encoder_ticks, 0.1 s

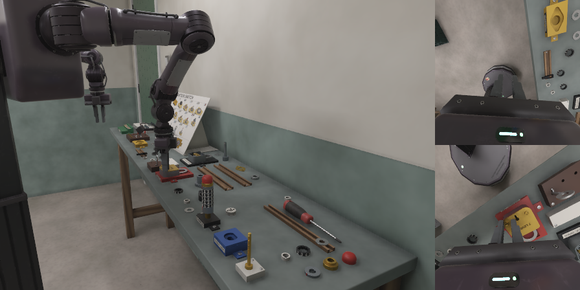R joints 92 30 -128 109 -54 -10 -147, 382 -132 48, 0 0 -100, 74 67 0, 15. L joints 94 80 -104 116 -80 -4 -4, 381 362 171, 0 0 -100, 77 -64 0, 18. Torso joints 855. Base. Camera -245 -999 411, 70 67 -26, 69 -72 -1
3094,2387,589,3283,1437,1936,376,15,3119,2958,859,3373,1138,2000,2003,18,855,0,0,2048

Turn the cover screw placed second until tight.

3116,2372,561,3287,1459,1949,201,0,3119,2958,860,3373,1137,2000,2003,18,854,0,0,2048
